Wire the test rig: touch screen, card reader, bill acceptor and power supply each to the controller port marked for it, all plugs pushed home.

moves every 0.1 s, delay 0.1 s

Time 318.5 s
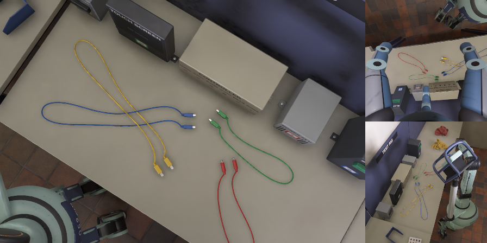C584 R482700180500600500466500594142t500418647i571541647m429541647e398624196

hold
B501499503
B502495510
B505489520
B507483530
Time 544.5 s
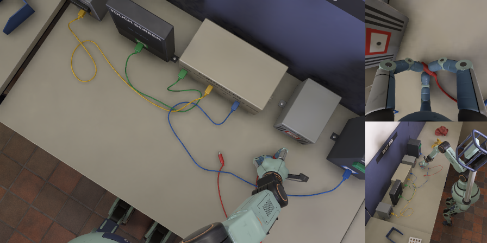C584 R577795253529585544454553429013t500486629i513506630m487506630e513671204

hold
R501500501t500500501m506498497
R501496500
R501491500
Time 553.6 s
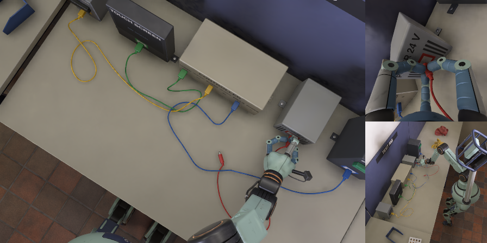C584 R587783268548539579478592468008t500490627i513504630m487505630e519682204

R499500502503507498500
R499499503499505501500
R501499502496500502500
R501499501498498501500
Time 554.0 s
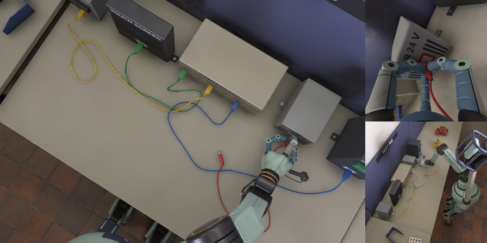C584 R586783268552539576476592469008t500490628i513504630m487505630e518681206

R502500501500498500500
R502500502t500501499
R502499503
hold
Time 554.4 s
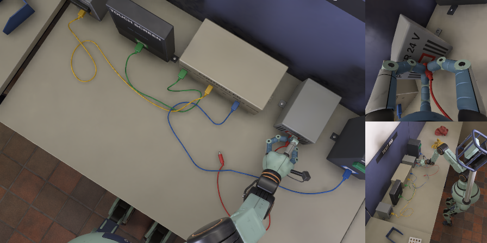C584 R587783268551539577477592468008t500490628i513504630m487505630e518682205

R502499503
hold
hold
hold
R501501502504498497500t500502499i488496492m512495492
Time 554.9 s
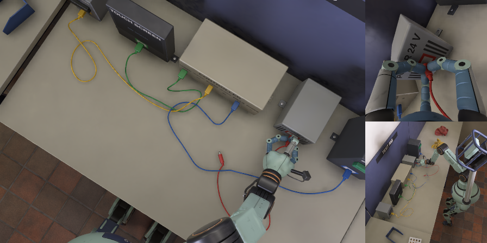C584 R587783268551539577477592468008t500490627i513504630m488505630e518682205

R501501502508497495500t500504498i486495490m514494490
R502501503
R502500504
R502499505m514494489
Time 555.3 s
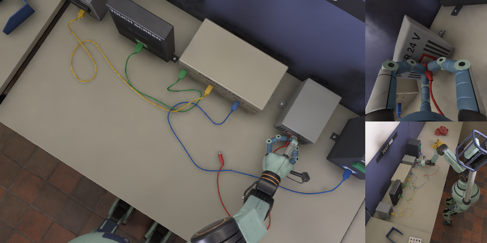C584 R587783269550532581481595474008t500490627i513504630m488505630e520686205

R503499506
R503499506
R503499505m514493489
R502499504
